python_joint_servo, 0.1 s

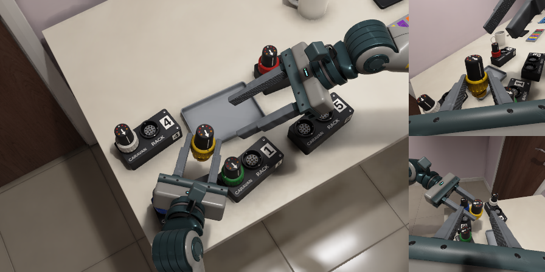R joints -34 65 38 131 -94 48 -8, 495 -411 268, 70 47 -53, 52 -85 -6, 64. L joints 35 -12 -49 86 46 -52 149, 560 -369 179, 19 -91 -37, -98 -16 -12, 49. Torso joints 726. Camera 361 -11 1095, 20 -37 -91, -93 -36 -6
right.servo_j([-0.592, 1.131, 0.670, 2.292, -1.641, 0.836, -0.145])
right.gripper.move(0.064)
left.servo_j([0.616, -0.207, -0.860, 1.494, 0.805, -0.902, 2.599])
left.gripper.move(0.049)
torso.move(0.726)

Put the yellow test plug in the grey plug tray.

right.servo_j([-0.587, 1.134, 0.658, 2.289, -1.646, 0.828, -0.145])
left.gripper.move(0.039)
